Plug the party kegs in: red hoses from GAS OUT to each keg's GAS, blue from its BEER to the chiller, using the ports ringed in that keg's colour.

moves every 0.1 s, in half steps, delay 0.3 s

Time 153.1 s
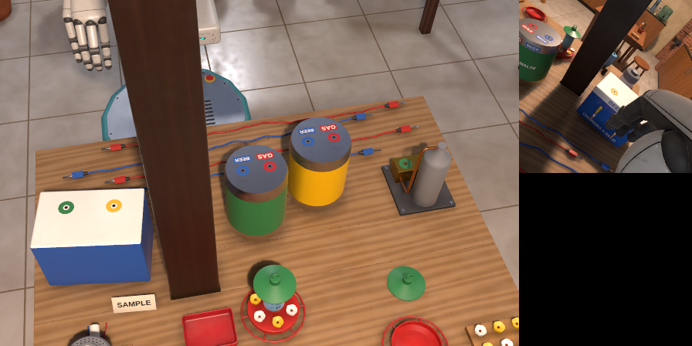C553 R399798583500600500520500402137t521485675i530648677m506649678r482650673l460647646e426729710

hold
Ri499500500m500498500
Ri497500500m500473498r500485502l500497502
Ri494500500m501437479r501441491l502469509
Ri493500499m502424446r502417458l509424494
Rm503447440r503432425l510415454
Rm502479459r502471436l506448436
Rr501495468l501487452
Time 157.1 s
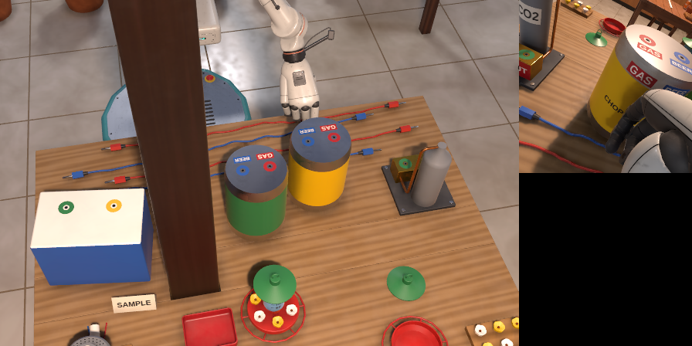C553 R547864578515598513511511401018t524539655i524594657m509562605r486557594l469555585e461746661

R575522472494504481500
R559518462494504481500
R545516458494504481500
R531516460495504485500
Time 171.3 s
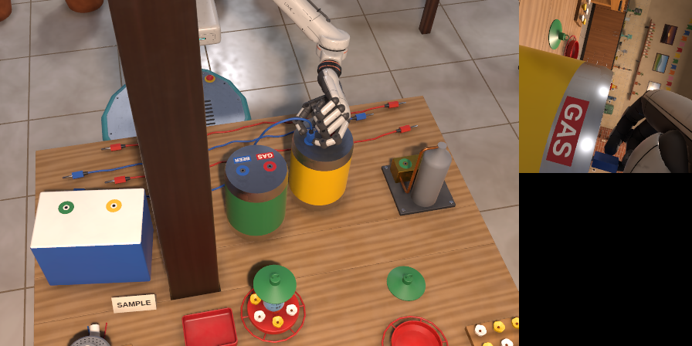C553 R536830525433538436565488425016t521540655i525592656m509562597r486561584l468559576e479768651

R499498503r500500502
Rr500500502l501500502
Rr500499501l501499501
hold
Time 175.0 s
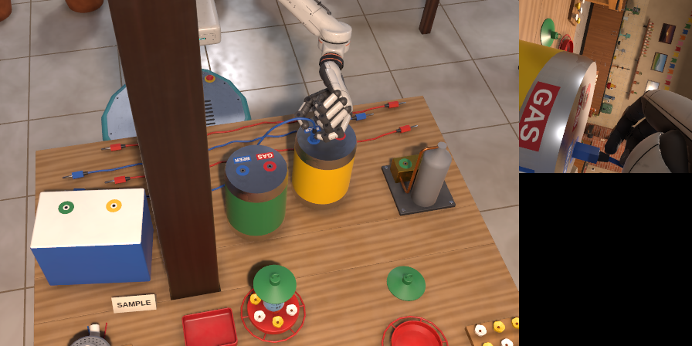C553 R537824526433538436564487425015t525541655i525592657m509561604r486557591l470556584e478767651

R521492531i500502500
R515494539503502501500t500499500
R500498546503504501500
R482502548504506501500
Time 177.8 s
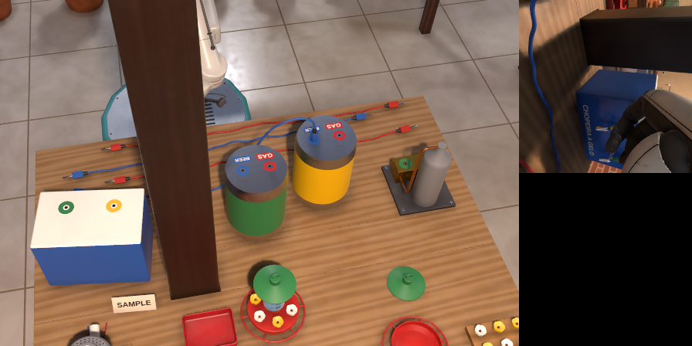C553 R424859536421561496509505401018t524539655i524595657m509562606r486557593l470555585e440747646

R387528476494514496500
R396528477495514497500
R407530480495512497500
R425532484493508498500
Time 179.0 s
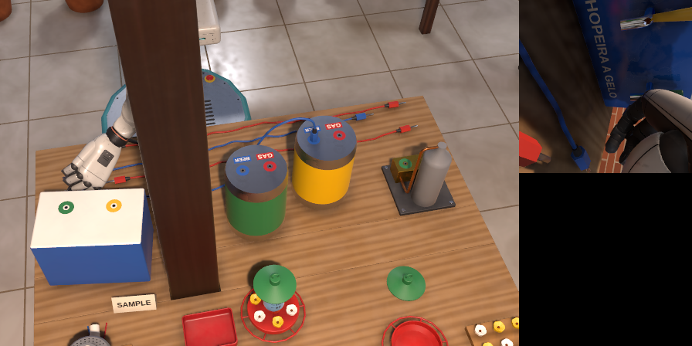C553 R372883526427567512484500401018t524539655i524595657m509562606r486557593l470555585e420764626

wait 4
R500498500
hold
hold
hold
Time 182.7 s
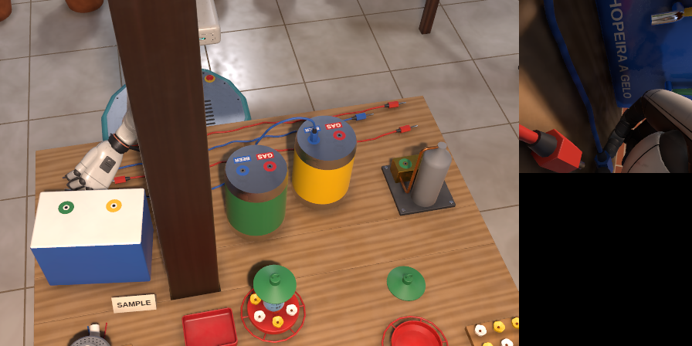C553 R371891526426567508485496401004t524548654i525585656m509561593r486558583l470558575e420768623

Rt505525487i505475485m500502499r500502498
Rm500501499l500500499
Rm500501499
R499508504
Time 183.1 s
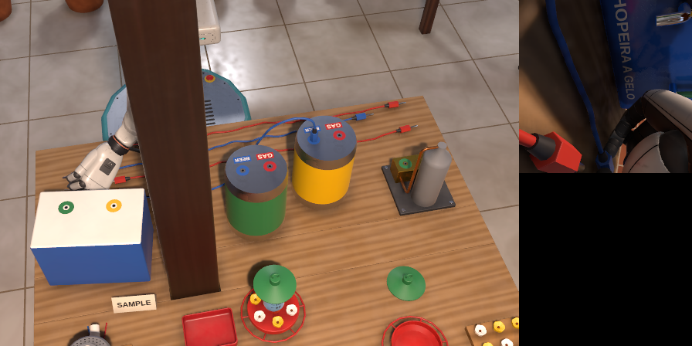C553 R372892525427567511485500401005t523548654i525585656m509563591r486560581l469559573e420769622

R499508504506502500500t502513494i501487493
R499506503514506498500t499500500i499500500
R498504501518510496500t500499500i500501500
R497502503518508496500t500498500i501502500
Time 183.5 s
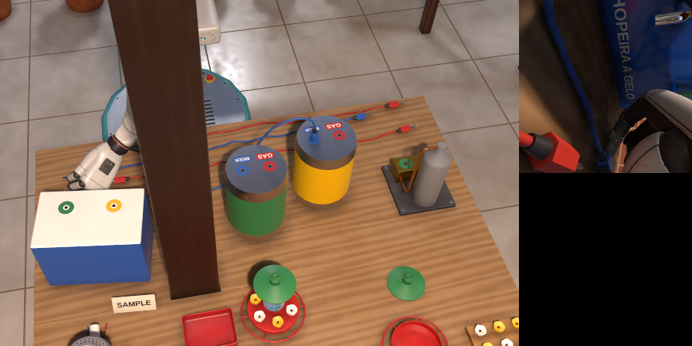C553 R371891525427567511485500401005t524548654i527585657m509564589r486561580l469559573e420769622

R499502504512506498500t500498500i500503501
R499504504t500498500i500503501
R499504504502500499500i500503501
Ri500504501
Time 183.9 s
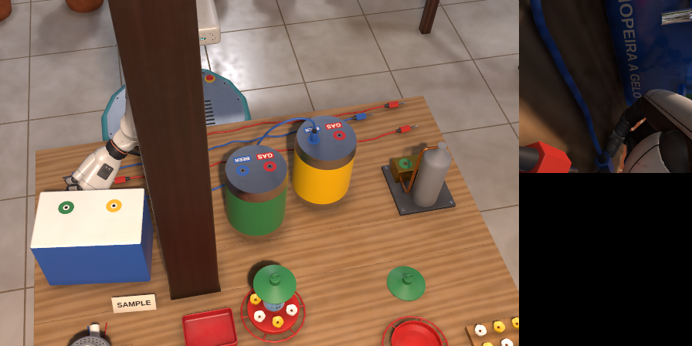C553 R371891526429567522480511403007t523546654i526586656m509564589r486561580l469559573e420771621

Rt501503500i499500500m500498516r500496514l502496512
Rt502510497i500493498m500498513r500496511l502497510
Rt503518493i502485494m500499506r500499505l501499504
Rt503522490i504479490m500500495r500500496l501501496
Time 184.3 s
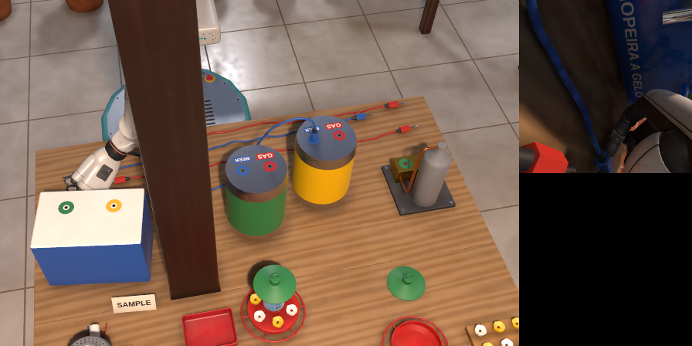C553 R372891526430567525479513403010t523545654i526587655m509564589r486561580l469559573e420772620

R497500505492500502500t503520491i504480490r500500496
R498498507478502505500i504481490m500500496r500501496l501501497
R500496506473502507500t502517492i503484491m500500496r500501496l500501497
R499498504477500505500t501514493i502486493m500500496r500501496l500501497
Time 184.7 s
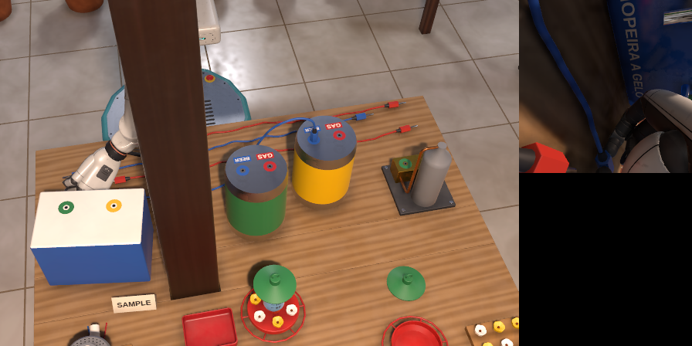C553 R372892526429567525479514403004t524549654i525586656m509562599r486558588l470556580e420772620

R501502502t500511495i501489495m500500496r500501496l500501497
R501506502500500500500t500510496i502490496m500501497l500501497
R500508500508500499500t501516492i503484491m500502498r499502498
R501510502508500499500t503523488i505477486
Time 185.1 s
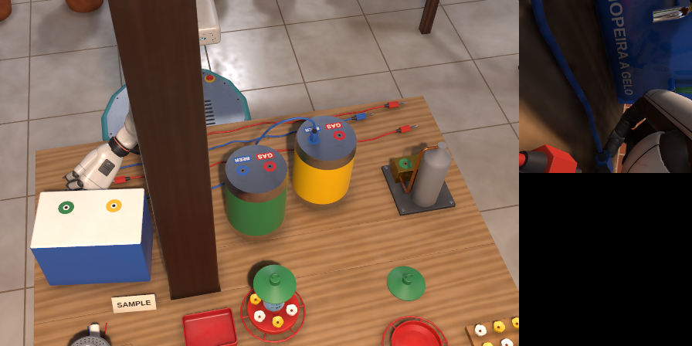C553 R371891526427567514478497402004t525549654i525585656m509562593r486558583l470558575e421770622

Rt504524488i505476486m500501499l500501500
Rt504525487i505475485r500501499
hold
Rm500500499
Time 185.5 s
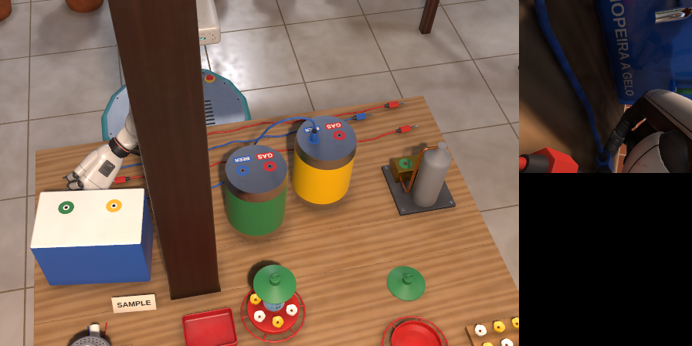C553 R371891526427567516478499402005t523549654i525586656m509564590r486560580l469559573e421771621

hold
R499508504502498499500
R501492504500500500500
R501472502497502499500
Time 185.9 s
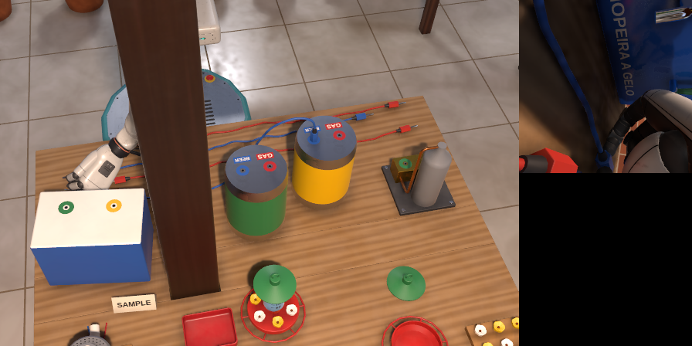C553 R371891525427567516478499402004t523550654i527586657m509564589r486561580l469559573e421771621

R502452499494504496500t504523488l500500499
R504446501493506492500i503476485
R507452502490508489500t502520490i502479487r499501499
R507456502486512483500t501516492i502483490m500501498r499502498l500501499
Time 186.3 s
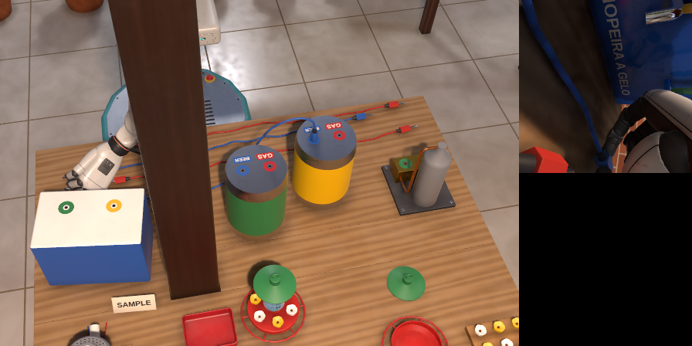C553 R372888525428568516477499403004t524549654i527586657m509564589r486561580l469560573e421769622

R509460501485514480500t500512495i502488494
R510462499482514478500r500500499
R512466498480516477500t500510495i502489494m500500501l501499500
R514470498480516477500r500500501l501499501
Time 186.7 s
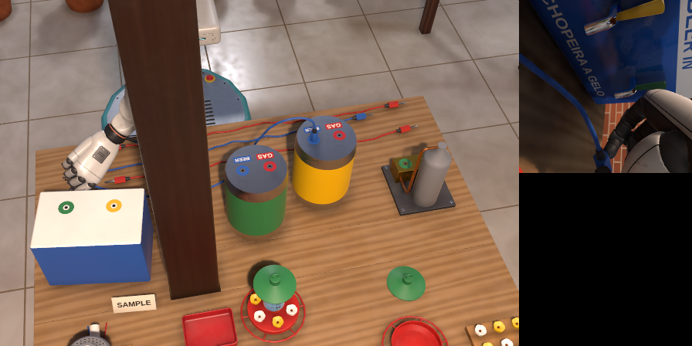C553 R374878525437576514470493405004t525549654i525584656m509565588r485562578l468560571e420762627

R515472495480516477500r500500501
R515470493480516477500
R515468493481516479500
R517466493481514481500
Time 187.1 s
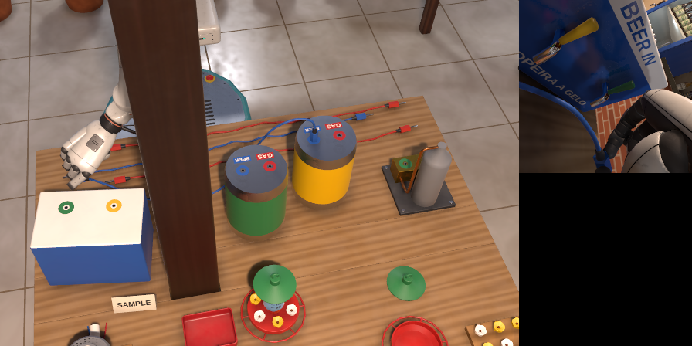C553 R377872524452588508457485411004t525549654i525584656m509565588r485562579l468560571e419756633

R518466492481512481500
R518466490484512482500t500511495m500499501
R517464488484512482500
R517464488484510484500
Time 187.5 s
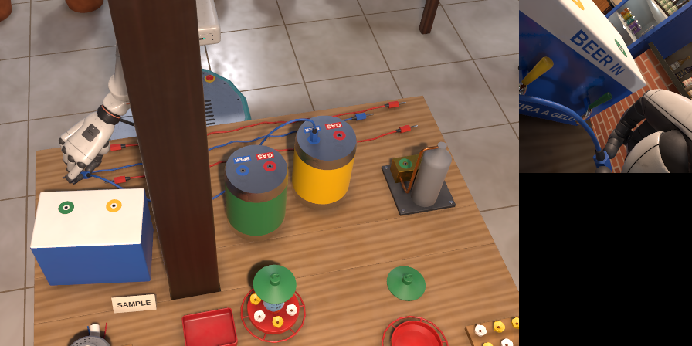C553 R382866522467595499445480419004t525549654i525584656m509565588r486562579l468560572e419751637

R517464488485510486500
R519466488485510486500
R517468488485508486500
R517470488486508488500
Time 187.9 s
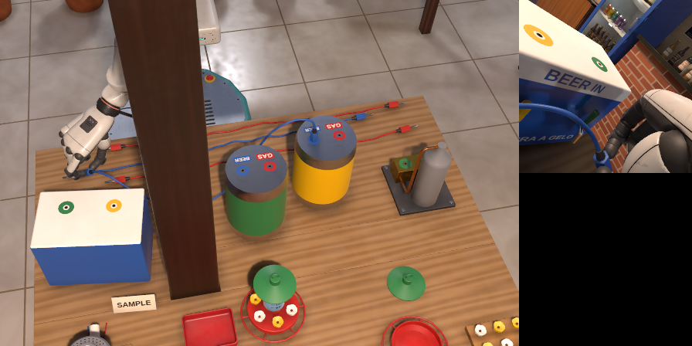C553 R386859518479597490435478427004t525549654i525584656m509564589r486562579l468560572e419748641

R517472488486508488500
R517474488485508486500
R515474489485510486500
R515474489487510485500
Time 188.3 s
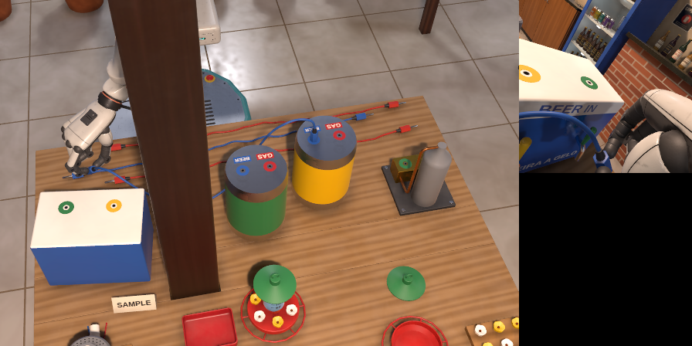C553 R391852515488597480428477434004t525549654i525584656m509564589r486562579l468560572e420746643

R517474488486510483500
R517472486484510484500
R517470486484510484500
R517466488484512482500t500510496
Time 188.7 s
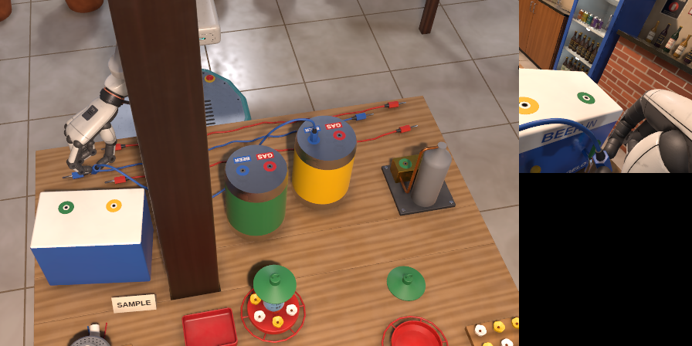C553 R395847511497595470421479442004t525549654i525584656m509564589r486562579l468560572e420745645

R517462488482512483500
R517460486482512483500t500513495i502487493
R518460486483512480500t500510495i502489494l501500500
R518460486483512480500t500511495i502488494
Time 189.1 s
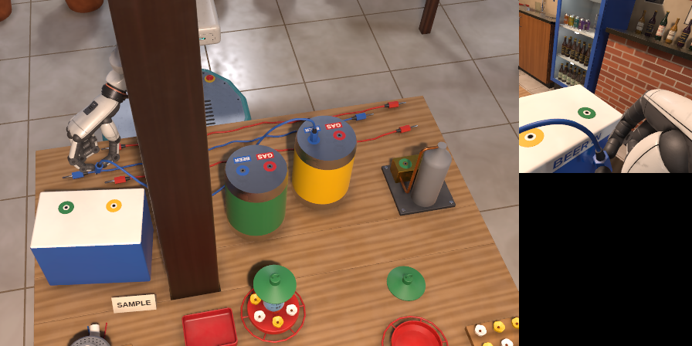C553 R400840507506591458414483452004t525549654i525584656m509564589r486562579l468560572e421743647

R517460486481514481500t501514494i503486492
R515466487481512481500t501517492i504483490
R514476485484510484500t501520490i504481488
R512486484489508487500i503480488
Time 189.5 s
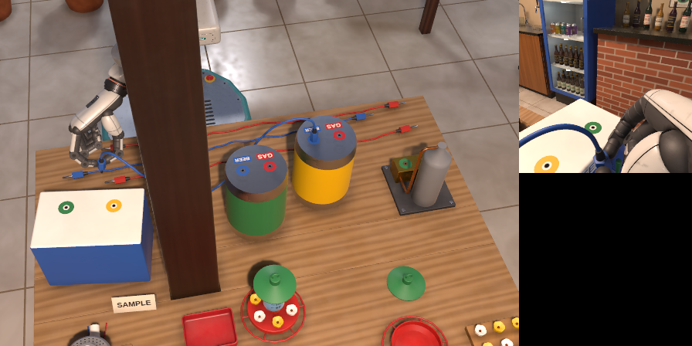C553 R404831503514583445408490462004t525549655i525584656m509564589r486562579l468560572e422742649

R512498484492506488500t501515493i502484491m500501498r500501499l500500499
R508508487493504492500t502512494i503488493
R506514487494504496500t502510496i501493498m500500499r500500499l501500500
R505518490t503513495i502490497m500500501
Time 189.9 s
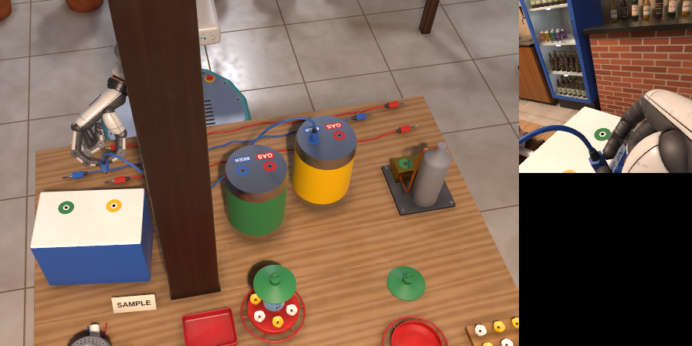C553 R407826498518575436405498470000t523554653i526579653m509564589r486562579l468560572e422742649

R503512495t500496504i498504506m499497518r500495515l502496514
R500502500t500500503i499501504
Rt500501502i499499503
Rt501505498i501496498m500501503l500500502
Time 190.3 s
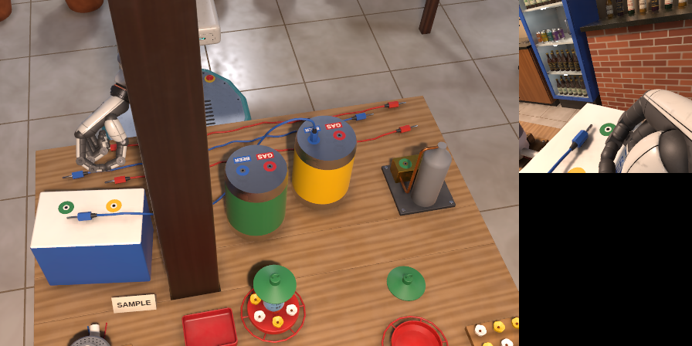C553 R409830495519572433404500472000t524559652i528575653m509563592r486560582l469558575e423745645

Rt502515492i502486492m500501497r500501497l500500497
Rt502513493i502488493m500500495r500500496l501501496
Rt501508497i501493497m500500495r500500496l502501496
Rt501502499i501498500m500500496r500500496l501501496
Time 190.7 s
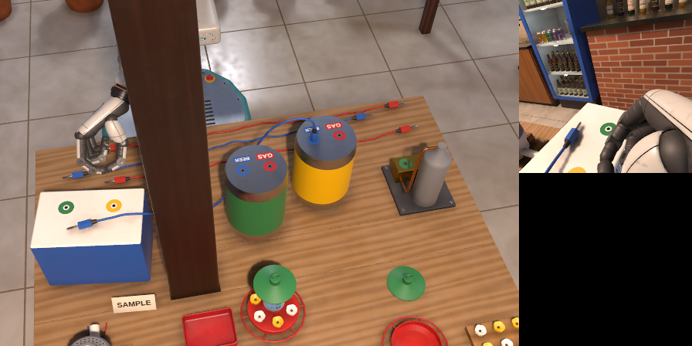C553 R409830495519572433404500472000t524559654i527576656m509562605r486557593l470556585e423745645

R500496500t500499499i500501500m500500497
R500490500t500495500i500505500m500500499r500500499l500500499
R500484500501498504500t500487500i498513500m500500503r500500503l501500502
R497482497502494508500t500481501i498518501m500500507l500499502
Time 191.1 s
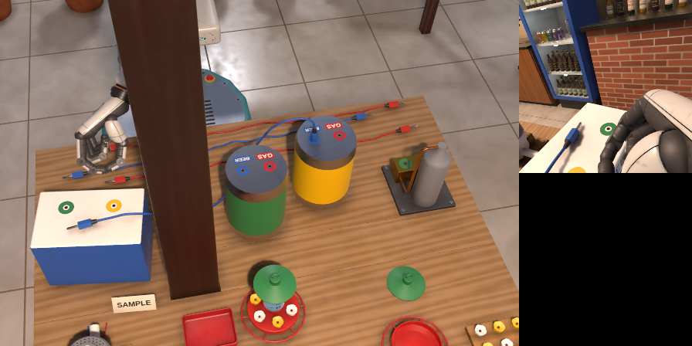C553 R409830495519572433404500472000t524559654i527575656m509562598r486557587l470557579e423745645

R497484490506490513500t500484501i498515501m500500507r500500503l500499502
R496490487509486516500m500500503r500500503l500500502
R495494485511482520500t500498500m500500502r500500503l500500503
R493496483509480522500m500500501r500500503
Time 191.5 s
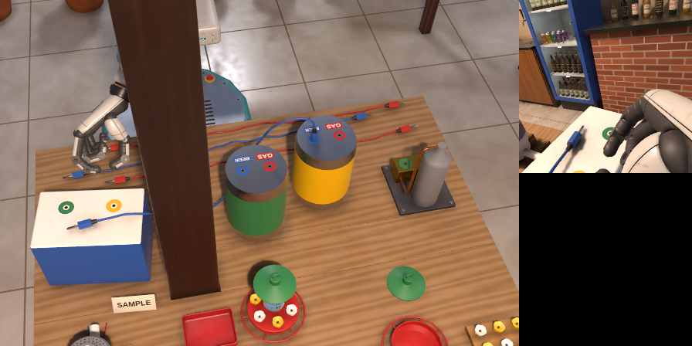C553 R409827494518574435405497469013t524543654i525591657m509562603r486557589l470556580e423744646

R494496483510480524500l500500502
R494498483512480524500i500499499l501499501
R494500481512480525500
R491500480511480526500
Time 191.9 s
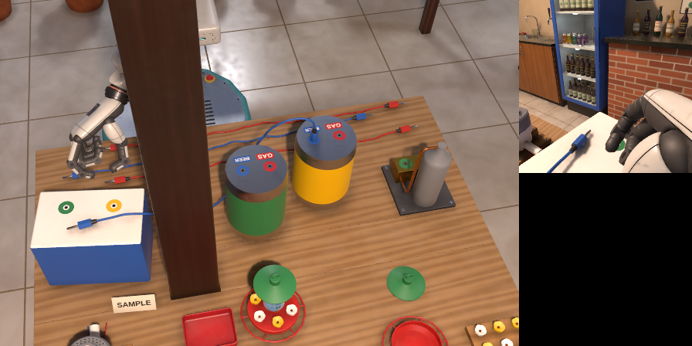C553 R407827491514582444412485456020t524538655i524596657m509562606r486557593l470556583e422746643

R491500480510480524500t500501500i500499500
R491498480510480524500
R494498481510480524500
R493496479509480522500
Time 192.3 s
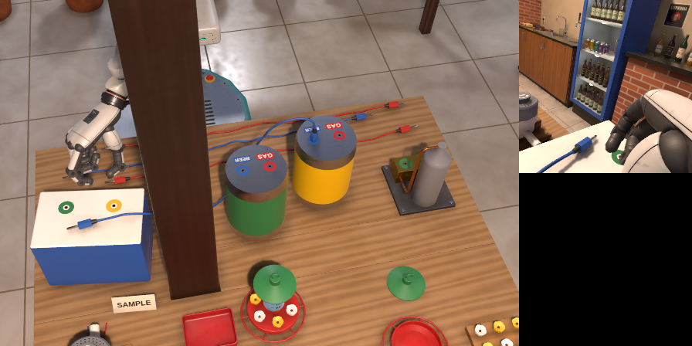C553 R406828487506589454424474441019t524538655i524595656m509562606r486557594l470555584e422750639

R493496479509482522500
R493496479510482524500
R496498480510480524500
R496498480507480523500
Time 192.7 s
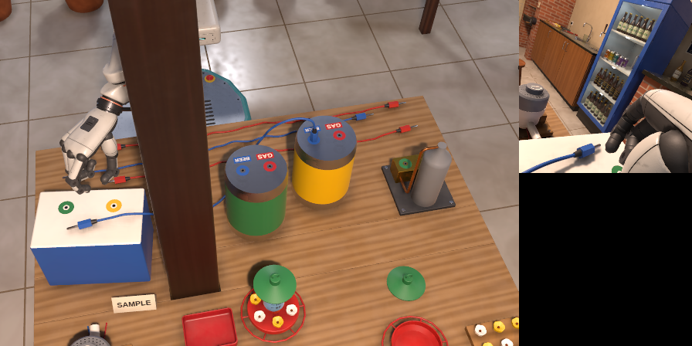C553 R403828482496592462439468427018t524539655i524595656m509562606r486557594l470555584e421753635

R494498481507482521500
R494498481509482520500
R496500480509482522500
R496502480509482522500
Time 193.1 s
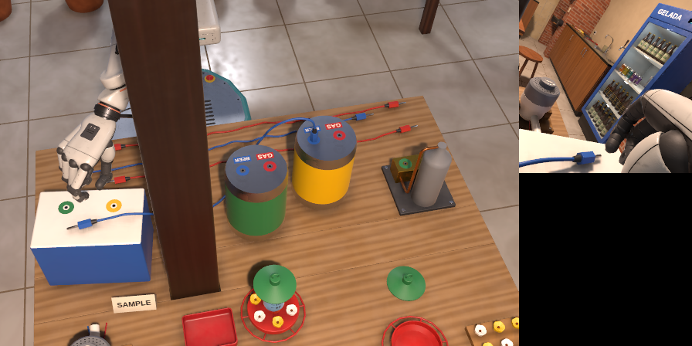C553 R402828478484593468457464417018t524539655i524595656m509562606r486557594l470555584e421758630

R496502482509482522500
R495502485509482522500
R496504487509482522500
R496502487507480523500
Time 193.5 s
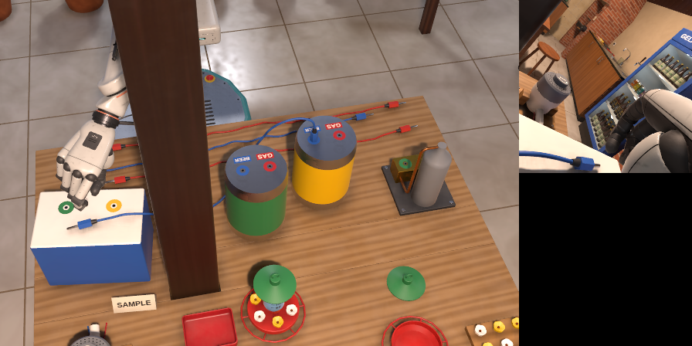C553 R400829473472592473476466409018t524539655i524595656m509562606r486557594l470555584e421764626

R496502487507480521500
R496502487509482522500
R496504489509482522500
R499500490509480522500
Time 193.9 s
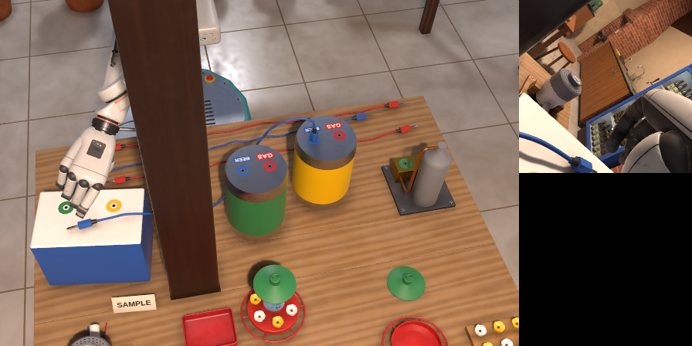C553 R399830470460588475495470405018t524539655i524595656m509562606r486557594l470555584e421769622

R498496492510480524500
R498498492510480524500
R498500494510480524500
R496498495509482522500
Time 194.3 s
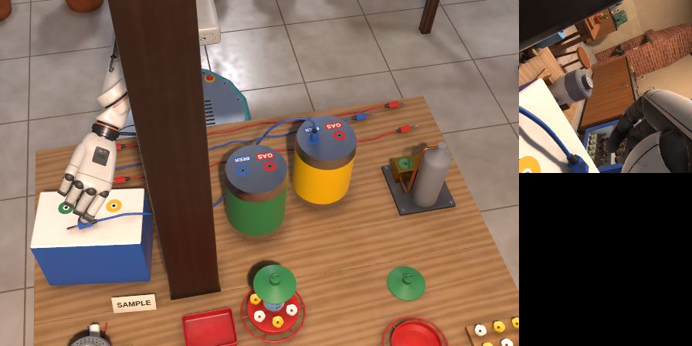C553 R397830467449582475514479403018t524539655i524595656m509562606r486557594l470555584e421774619

R498500494507482521500
R499504496506484519500
R499508498505486515500
R499512498504490511500
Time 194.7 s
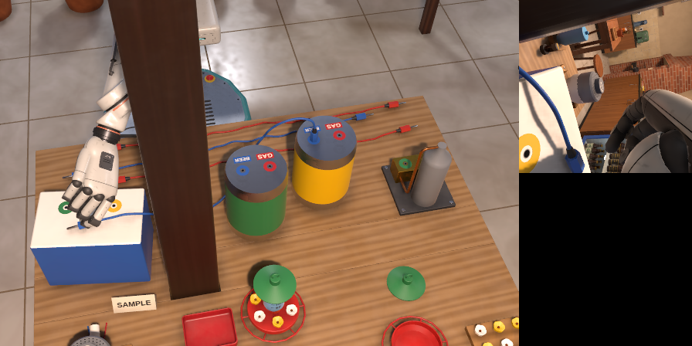C553 R396830465438574473531491405018t524539655i524595656m509562606r486557594l470555584e421778617

R498516501505494509500
R500516500502496506500
R501514502
R501510504500498500500
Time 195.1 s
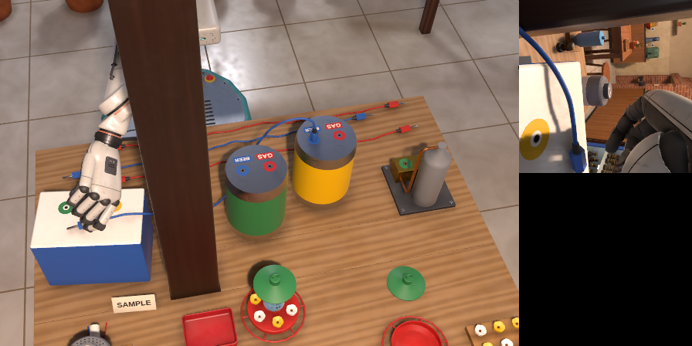C553 R396832464433568469540498409018t524539655i524595656m509562606r486557594l470555584e421780616

R499502503
R499498503
hold
hold
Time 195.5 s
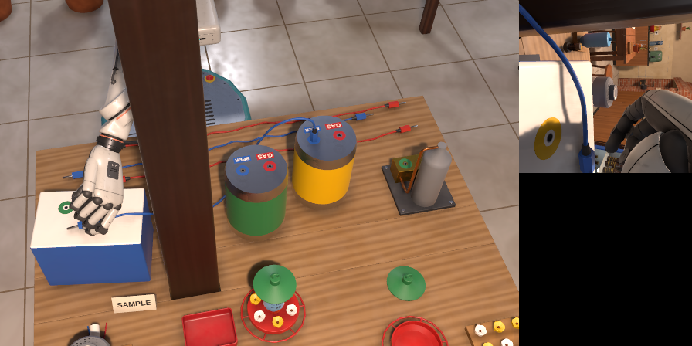C553 R396835464432567469542500409018t524539655i524595656m509562606r486557594l470555584e421781616

hold
R499510503508500504500
R498522501515500508500
R497530499518500509500
R501524502514500506500
R501516504
